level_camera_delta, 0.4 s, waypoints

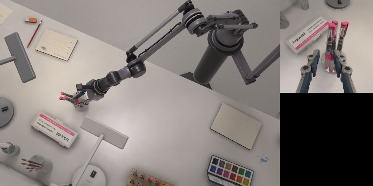R -222 1247 389, -68 71 -17, -22 2 97, 32. Camera 1380, 4 95 32, 100 -4 0

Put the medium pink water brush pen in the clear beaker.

R554419513
